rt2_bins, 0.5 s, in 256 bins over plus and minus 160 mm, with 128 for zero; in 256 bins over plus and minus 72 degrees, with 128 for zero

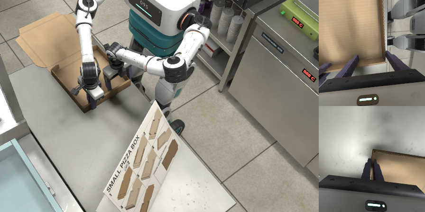R 527 87 892, 0 0 -100, -7 -100 0, 9. L 356 81 895, -11 1 -99, -99 6 11, 103. Base. Camera 1094 879 2417, -44 -32 -84, -71 70 10

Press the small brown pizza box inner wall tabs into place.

0 128 128 128 128 128 128 239 146 139 160 127 116 125 49 128 128 128
